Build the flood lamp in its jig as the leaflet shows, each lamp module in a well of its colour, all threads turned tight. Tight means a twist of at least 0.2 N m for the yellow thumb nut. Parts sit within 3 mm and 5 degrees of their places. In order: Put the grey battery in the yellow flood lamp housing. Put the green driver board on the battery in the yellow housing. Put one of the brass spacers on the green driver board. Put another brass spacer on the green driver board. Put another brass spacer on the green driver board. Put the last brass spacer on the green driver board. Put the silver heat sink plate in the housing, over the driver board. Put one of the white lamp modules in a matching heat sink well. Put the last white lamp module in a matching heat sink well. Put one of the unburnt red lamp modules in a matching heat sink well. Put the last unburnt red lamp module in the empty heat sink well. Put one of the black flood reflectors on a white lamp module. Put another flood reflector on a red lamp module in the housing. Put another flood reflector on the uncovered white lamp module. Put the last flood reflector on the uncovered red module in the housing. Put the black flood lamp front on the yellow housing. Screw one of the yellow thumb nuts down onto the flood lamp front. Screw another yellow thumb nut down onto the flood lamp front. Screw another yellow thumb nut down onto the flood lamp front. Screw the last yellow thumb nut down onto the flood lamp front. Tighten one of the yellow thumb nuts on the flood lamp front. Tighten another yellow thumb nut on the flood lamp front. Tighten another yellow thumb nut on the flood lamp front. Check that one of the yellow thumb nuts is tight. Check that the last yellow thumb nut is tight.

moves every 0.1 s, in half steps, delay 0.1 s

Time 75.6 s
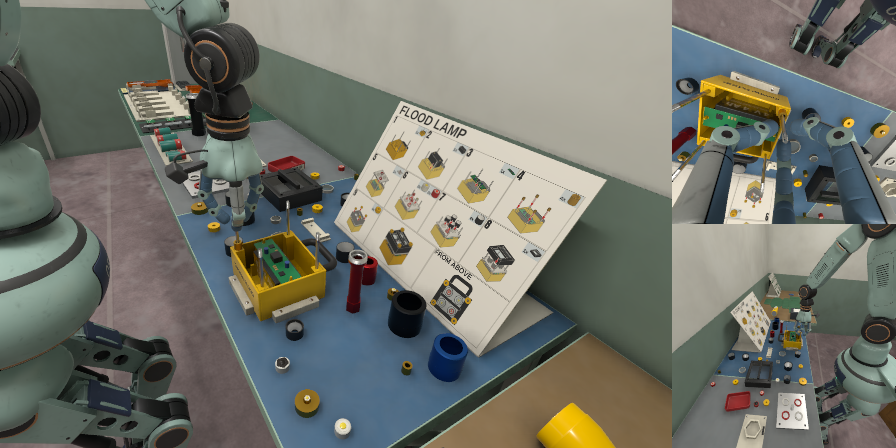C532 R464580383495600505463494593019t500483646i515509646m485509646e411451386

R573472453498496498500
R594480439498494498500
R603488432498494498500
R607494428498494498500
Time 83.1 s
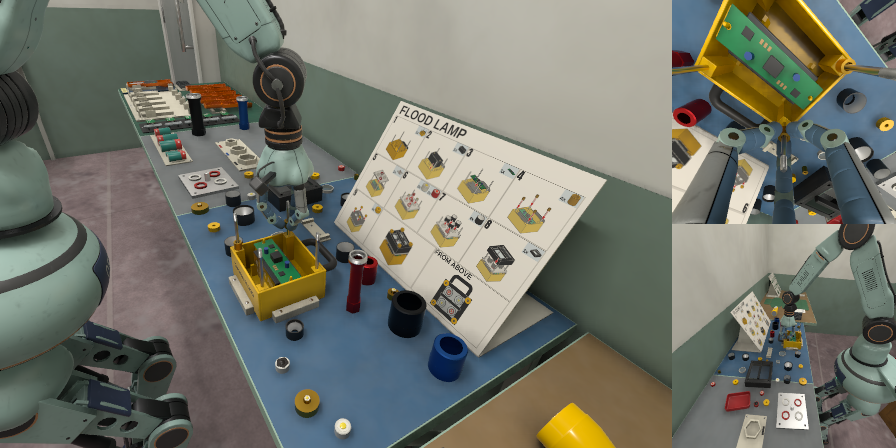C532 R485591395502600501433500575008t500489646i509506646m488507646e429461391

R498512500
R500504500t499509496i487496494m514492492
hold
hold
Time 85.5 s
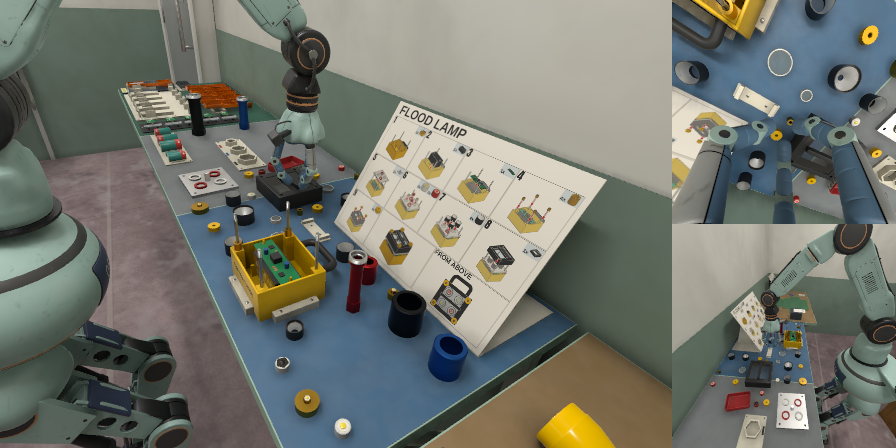C532 R486587432494600501444496583022t500481646i516510646m484509646e430464404

R502574534
R501554518502502500500
R501528508
hold
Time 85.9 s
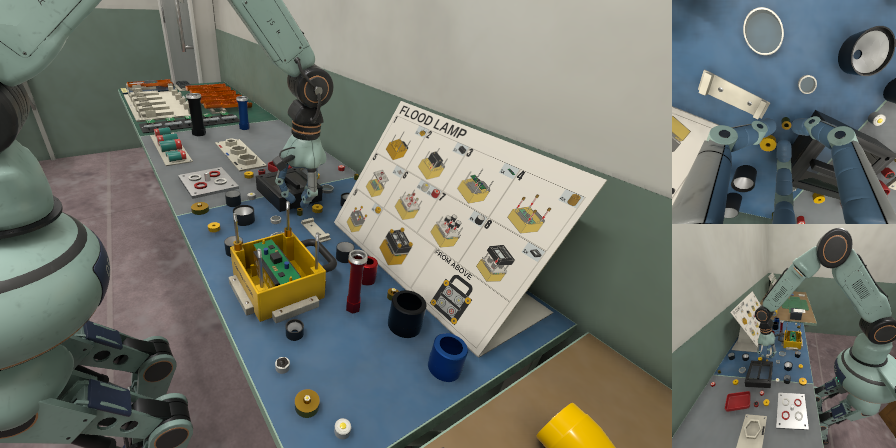C532 R487602438493600501448496585022t500481646i516510646m484509646e438474411

hold
hold
hold
R498514506500502500500t500502500i497498499m503499499
R497530512t500505498i493496497m507496497
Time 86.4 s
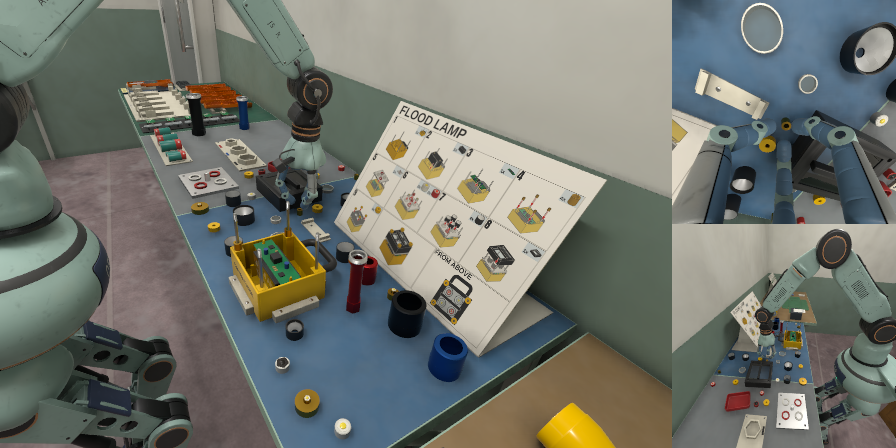C532 R487602438493600501448495585022t500481646i516510646m484509646e439475412

R499534510t500502499i497498499m503498499
R498530502t500505498i494496497m506496497
R498518500502500500500t500498502i504502502m496502502
R500506500
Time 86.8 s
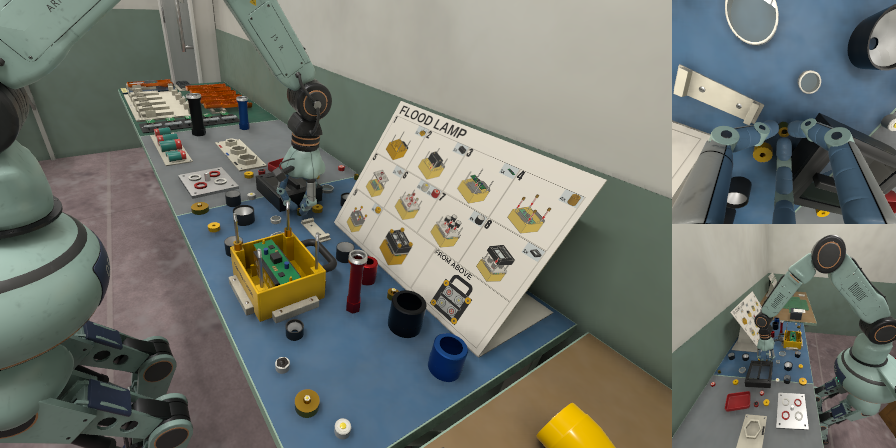C532 R486609440493600501448495585013t500484645i512507645m488507645e442479414

Rt500497502m495503503
Rm498501501
Rt500505500i496498500m504498500
hold
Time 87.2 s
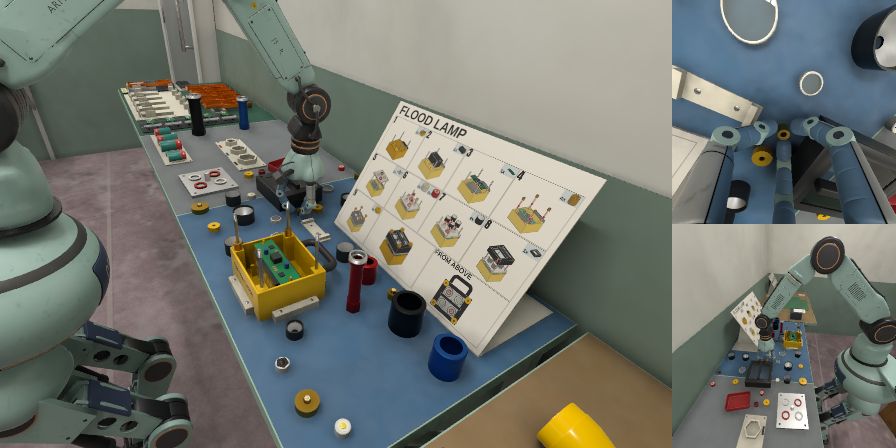C532 R486609440493600502448495585020t500483647i515509646m484509647e442479414

Rt500506500m505497500
Rt500504500i496498500m505497500
Rt500503498i496498498m504498498
Rt500506496i491495495m508495495
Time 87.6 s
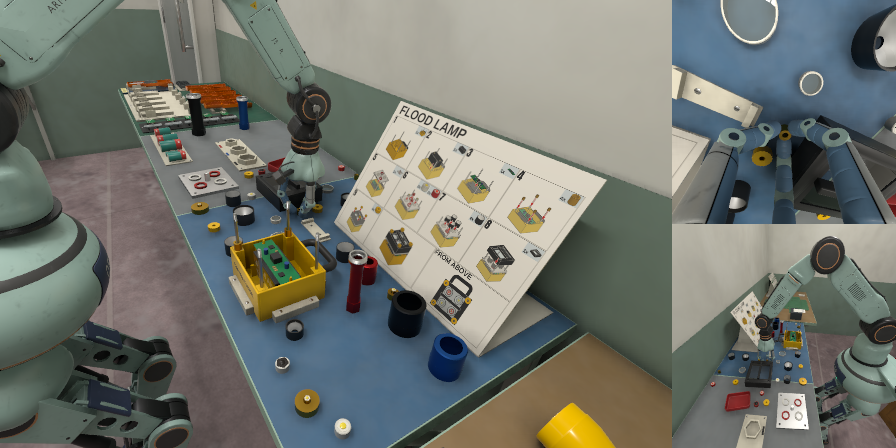C532 R486609440493600502448495585011t500488647i512507647m488507647e442479414

R500498500t500510494i486492491m513493491
R500478496
R499456490500502500500
R498438468500506500500i488493493
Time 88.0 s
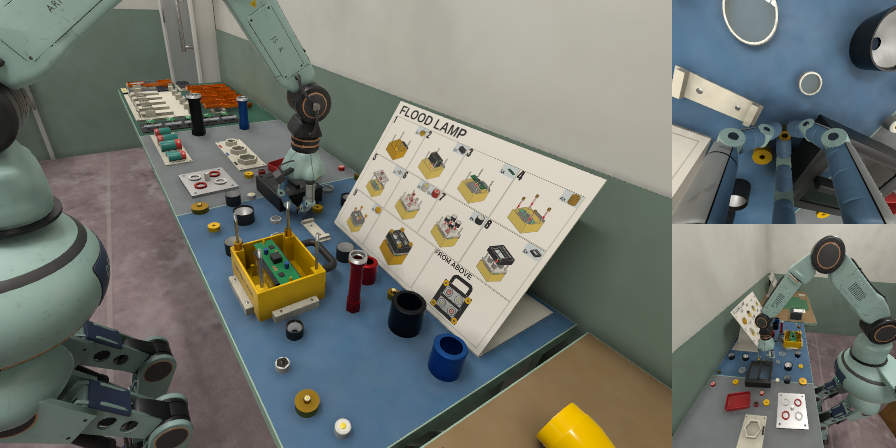C532 R486607440493600502448495585008t500488646i511506646m489506646e441478413

R496428446500512500500
R495418428500516500500
R494408416498516500500
R493406410498516502500
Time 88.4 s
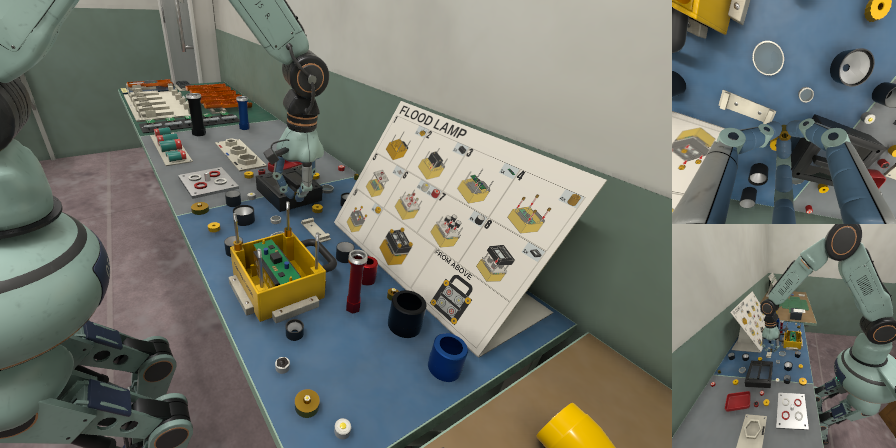C532 R486592429494600503455495589008t500488646i511506646m489506646e433467405

R493412406500518502500
R493424398500518500500
R492438388498518500500
R491464380498516502500
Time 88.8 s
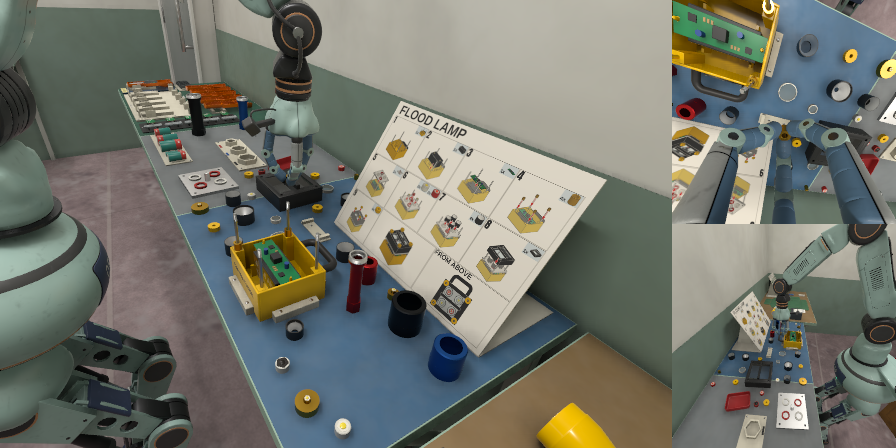C532 R484573409494600504467494594008t500488646i511506646m489506646e420456393

R491488374498516502500
R491500380498512500500
R492504392498508500500
R493506400
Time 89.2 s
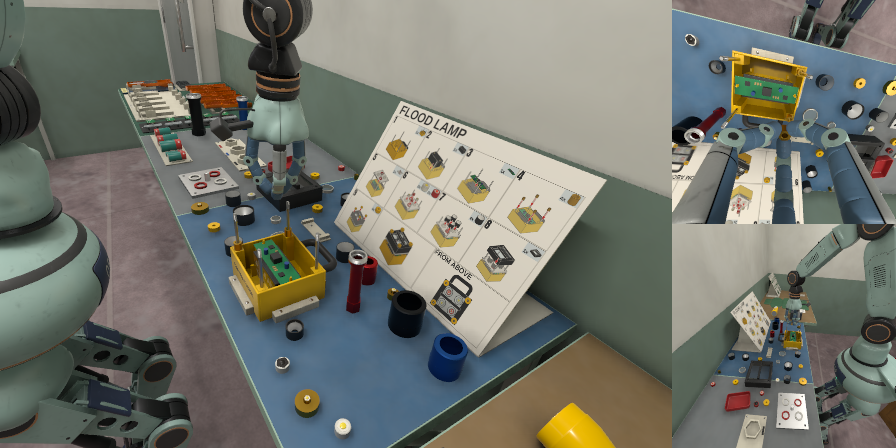C532 R481568382495600505478494597008t500488646i511506646m489506646e416453386

R493508408
R494508424
R496506442
R498502468
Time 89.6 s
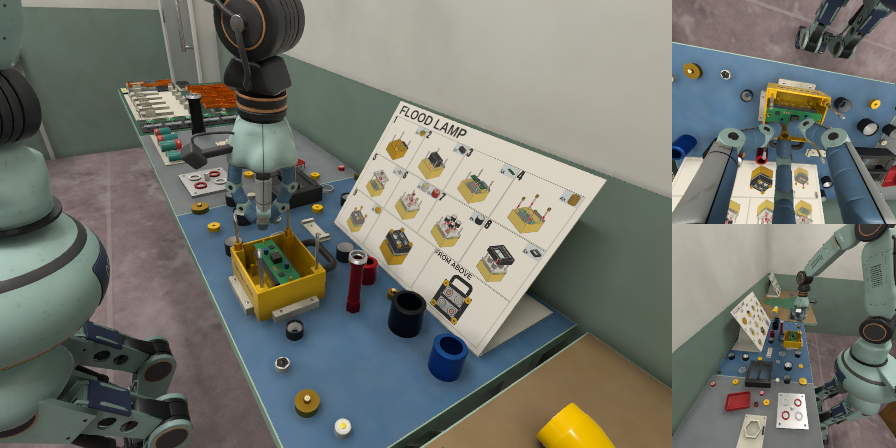C532 R479569363494600505480494598008t500488646i511506646m489506646e417453380

hold
hold
hold
hold
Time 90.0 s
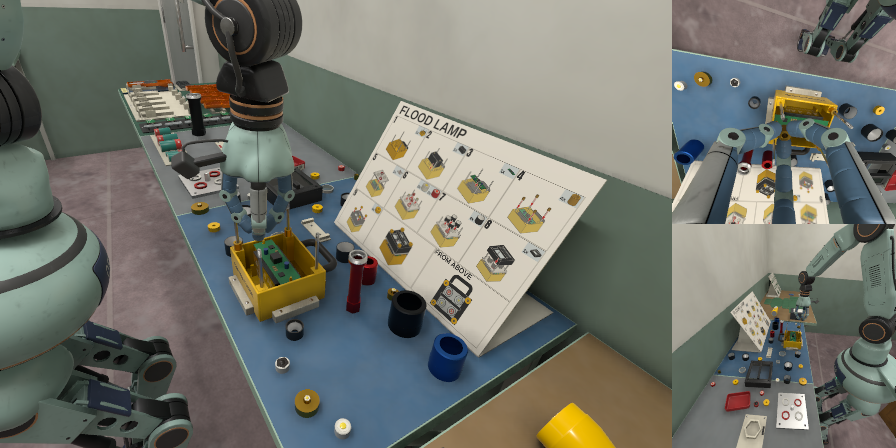C532 R479570359494600504480495598008t500488646i511506646m489506646e418454379

hold
hold
R500516500498500498500
R498530500498500496500
R498530500498500496500
